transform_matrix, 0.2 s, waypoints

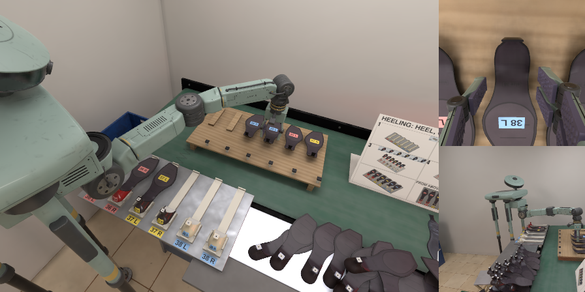R 895 -186 90, 0 0 -100, -32 95 0, 62. Base. Camera 145 -527 783, 54 46 -70, 68 -74 3
matrix: -0.946 -0.324 0.003 0.895 -0.324 0.946 -0.002 -0.186 -0.002 -0.003 -1.000 0.090; gripper: 0.062
base: 0.000 0.000 0.000

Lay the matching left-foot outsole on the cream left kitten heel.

matrix: -0.946 -0.324 0.003 0.895 -0.324 0.946 -0.003 -0.186 -0.002 -0.004 -1.000 0.077
